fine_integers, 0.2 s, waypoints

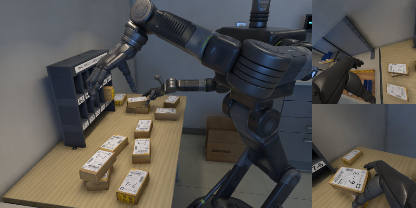R 284 -586 871, 73 -9 -68, -12 -99 0, 96, tips 15 -12 123, 24 106 124, 6 106 125, -10 41 66, -21 39 59. L 565 93 1203, 0 0 -100, -100 0 0, 96, tips 15 12 123, 21 -106 124, 4 -106 125, -13 -107 122, -28 -104 102. Base. Camera 641 686 1412, -30 -87 -40, -94 33 -3
28361,-58602,87080,28315,-1642,12368,9600,1547,-1250,12293,2410,10637,12407,587,10592,12507,-1018,4073,6559,-2112,3922,5950,56521,9331,120324,-22209,22208,29,9600,1509,1197,12310,2110,-10564,12424,398,-10617,12530,-1254,-10692,12153,-2813,-10436,10223,0,0,0

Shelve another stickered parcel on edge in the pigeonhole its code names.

28352,-58608,87087,28312,-1644,12370,8904,1547,-250,12393,2410,9837,12507,587,9692,12507,-1021,4068,6563,-2072,3928,5960,56526,9315,120321,-22204,22203,43,9600,1504,1196,12310,2112,-10564,12424,398,-10617,12530,-1257,-10692,12154,-2815,-10436,10223,0,19,1
